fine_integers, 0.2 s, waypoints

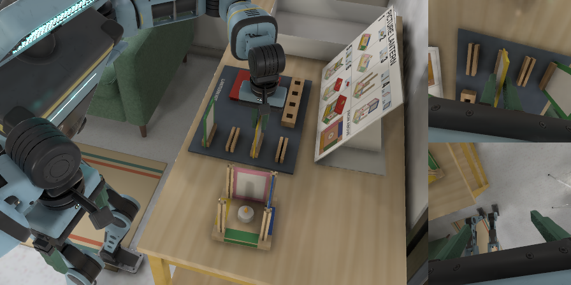R 365 -257 292, 0 0 -100, 0 -100 0, 110. L 507 275 104, 1 0 -100, -99 -12 -1, 14. Base. Camera 695 -487 904, -26 61 -75, 92 39 0
36486,-25659,29156,-31414,5,1,11000,50659,27528,10385,-23493,20808,-80,1434,0,0,0

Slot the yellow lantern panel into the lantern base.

36480,-25600,29152,-31413,7,7,11000,50649,27530,10787,-23486,20815,-71,0,-7,-22,0
